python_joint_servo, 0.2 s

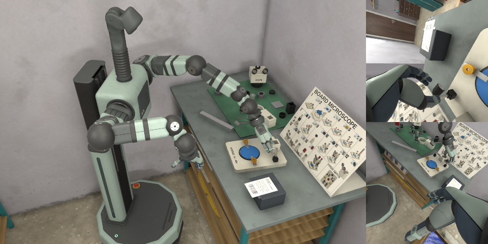R joints 162 57 27 107 63 -49 -74, 378 -307 253, -48 5 -88, 71 60 -35, 81, tips 13 -10 103, 18 89 104, 3 90 105, -11 90 102. L joints 114 -16 4 55 -15 -16 -50, 689 -17 124, 40 21 -89, -38 92 4, 33, tips 12 -16 104, 20 -62 105, 6 -62 105, -8 -34 54. Torso joints 705. Base. Camera 589 -1182 1209, -18 75 -64, 98 21 -4
right.servo_j([2.834, 0.988, 0.475, 1.862, 1.107, -0.856, -1.299])
right.gripper.move(0.081)
right.move_thumb(0.013, -0.010, 0.103)
right.move_index(0.018, 0.089, 0.104)
right.move_middle(0.003, 0.090, 0.105)
right.move_ring(-0.011, 0.090, 0.102)
left.servo_j([1.982, -0.284, 0.067, 0.955, -0.269, -0.272, -0.868])
left.gripper.move(0.033)
left.move_thumb(0.012, -0.016, 0.104)
left.move_index(0.020, -0.062, 0.105)
left.move_middle(0.006, -0.062, 0.105)
left.move_ring(-0.008, -0.034, 0.054)
torso.move(0.705)
base.move(0.000, 0.000, 0.000)

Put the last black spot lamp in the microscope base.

right.move_middle(0.003, 0.089, 0.105)
left.servo_j([1.981, -0.283, 0.067, 0.955, -0.270, -0.273, -0.869])
left.move_ring(-0.008, -0.034, 0.056)
